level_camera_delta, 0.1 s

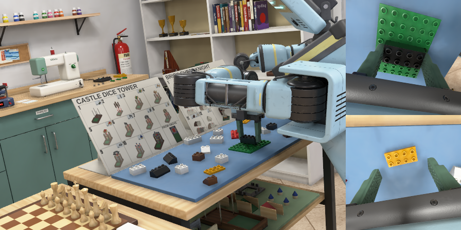R 265 437 1801, 0 100 1, 54 0 84, 80. L 221 461 1458, 0 100 0, 71 0 -70, 62. Base. Camera 1328, -3 23 97, 99 12 0

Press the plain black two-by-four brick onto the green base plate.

R500500500 L500500500500500500490 B500500500
